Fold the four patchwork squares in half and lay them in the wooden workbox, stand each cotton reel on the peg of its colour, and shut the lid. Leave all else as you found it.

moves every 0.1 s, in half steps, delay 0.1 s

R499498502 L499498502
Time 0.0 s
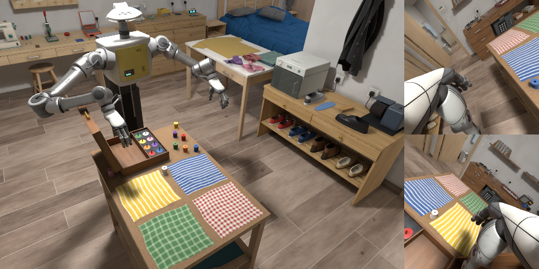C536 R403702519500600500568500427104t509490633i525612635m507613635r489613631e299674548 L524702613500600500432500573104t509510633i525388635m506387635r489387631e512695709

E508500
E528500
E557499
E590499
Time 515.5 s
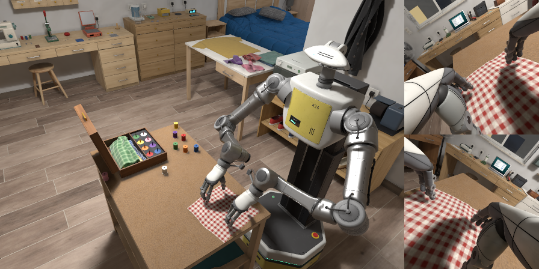C536 R520753475505599491421498439101t509492633i525610635m506610635r489610632e538724582 L543753445493599507580501561099t509507634i524395637m507390635r489389631e634692398

R498496496498496499500 L502498501500496500500
R498496499500494500500 L503496502500494500500
R498498499
R499498497500496500500 L502498501499496502500
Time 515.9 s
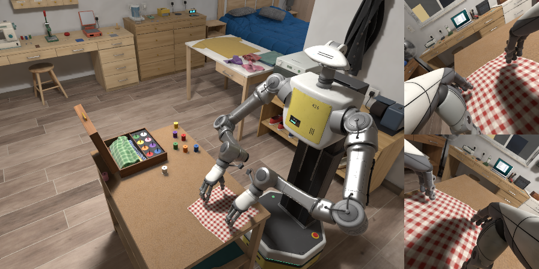C536 R519753474505599491423498436101t509492633i525610635m506610635r489610632e537723582 L544753445492599507577501563099t509507634i524395637m507390635r489389631e633693398

R498498496500496500500 L502498501499496502500
R497498498500494500500 L502498501500494500500
R497498498 Le492496502
R497496498499496502500 L502498501498496499500
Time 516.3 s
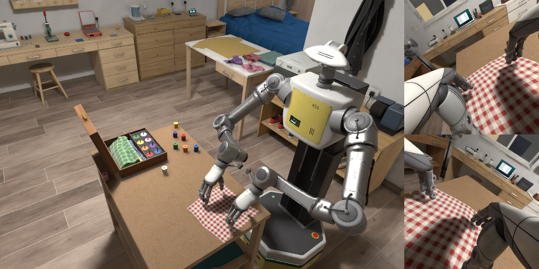C536 R519753473506599491425499434101t509492633i525610635m506610635r489610632e536722582 L544753445492599507576502565099t509507634i524395637m507390635r489389631e633694399

R497496498499496502500 L504498501498496499500
R498498499500494500500 L503498502500494500500
R498498499
R497498498500496500500 L502498501500496500500
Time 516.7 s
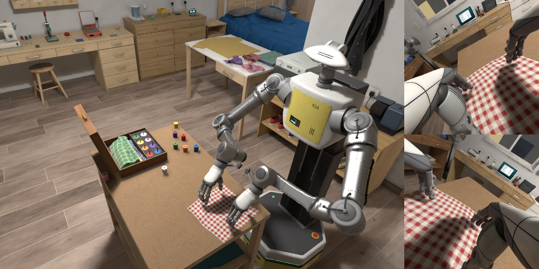C536 R518753473506599491427498431101t509492633i525610635m506610635r489610632e535721582 L544753445492599506573502568099t509507634i524395637m507390635r489389631e632694399

R498498496498496499500 L503498499500496500500
R498498496498496499500 L502498501500494500500
R498498499500496500500 L502498501
R498498499500494500500 L503498502499496502500
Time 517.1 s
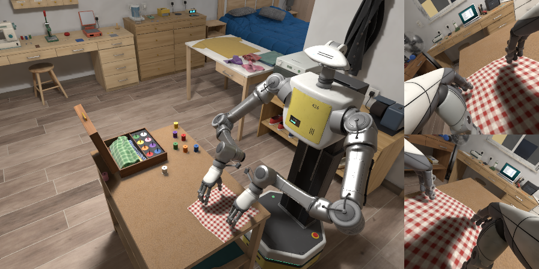C536 R517753472507599491429498429101t509492633i525610635m506610635r489610632e534720582 L544753445492599506571501570099t509507634i524395637m507390635r489389631e632694400

R499498497 L503498502499496502500
R499498497500496500500 L503498502500496500500
R498498499 L502498501500496500500
R498498499500498500500
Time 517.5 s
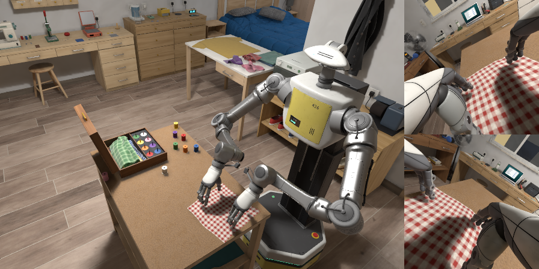C536 R516753471507599492432499427101t509492633i525610635m506610635r489610632e533719582 L544753445491599506568502573099t509507634i524395637m507390635r489389631e631695400

hold
hold
hold
R500500500 L498500499
R498500499499502502500 L495500497500502500500
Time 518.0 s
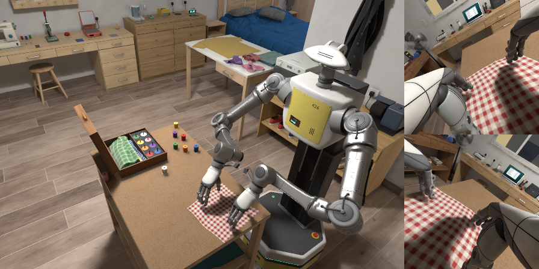C536 R516753471507599492432499426101t509492633i525610635m506610635r489610632e533719581 L544753445491599506568502574099t509507634i524395637m507390635r489389631e631696400

R496502499499504502500 L492502495500504500500
R496504499500506500500 L491504492500506500500
R496508499500506500500 L489508491500506500500
R496512499500506500500e502502494 L489512491500506500500
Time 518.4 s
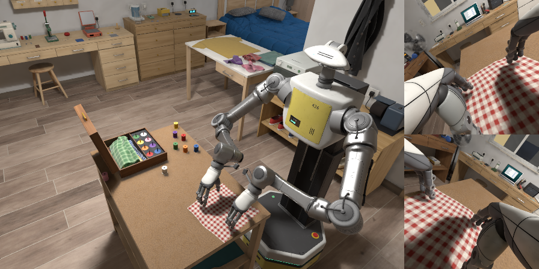C536 R515753470506599491431498428101t509492633i525610635m506610635r489610632e533720581 L543753444491599506569502572099t509507634i524395637m507390635r489389631e631695400

R497516501500506500500e503502495 L492514495500506500500
R499516502 L497514498
R502512501 L500512500
R502508501 L502508501
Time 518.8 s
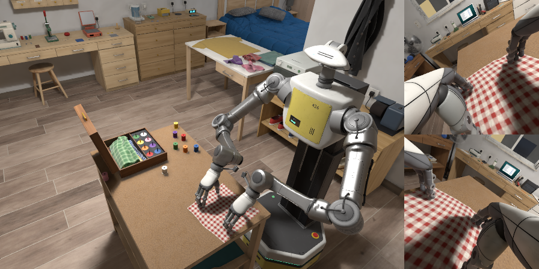C536 R514757470506599491428499431101t509492633i525610635m506610635r489610632e534720580 L540757442492599506572502569099t509507634i524395637m507390635r489389631e631695400

L502504501
hold
hold
hold
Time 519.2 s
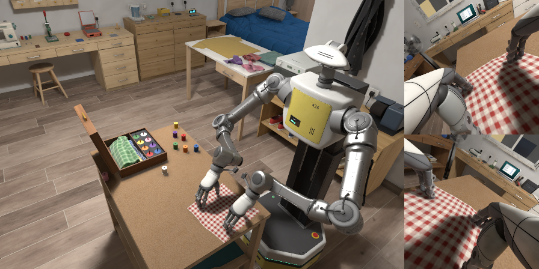C536 R514758470506599491428498431101t509492633i525610635m506610635r489610632e535721581 L541758442492599506572502569099t509507634i524395637m507390635r489389631e632696401

R502500501 L502500501
R503502499 L501504503
R503504499 L499506502
L499508502
R502502501 Lm500500501
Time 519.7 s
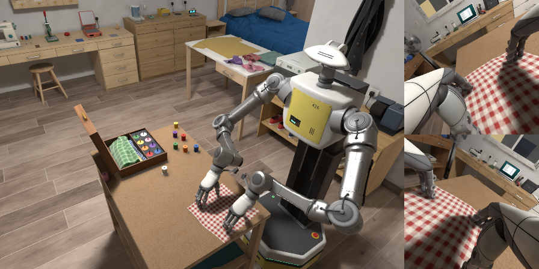C536 R514759470506599491428498431101t509492633i525610635m506610635r489610632e535721580 L540759442491599506572502569099t509508633i524395637m506391635r489389631e632697401

R500504500 L502508501
R500506500m500499500
Rm501499501
R502508501t500501501 Lt500498501
R502508501500500500500 Lm501499501
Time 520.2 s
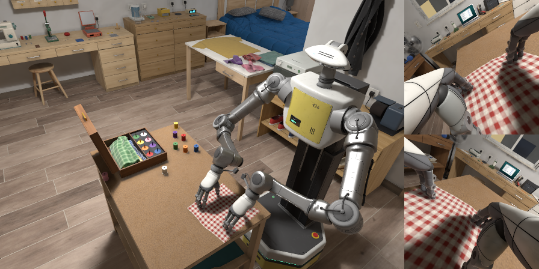C536 R514759470506599491428498431102t509492633i525610635m506610635r489610632e535721580 L540759442491599506572502569099t509508633i524395637m506391635r489389631e631697401

hold
hold
Rt501506500 Li500493498m501500500r500502500
Rt501505500 Lt500494501i500496499m500502500r500505500
Rt501507500 Lt500489502i501500500m500503500
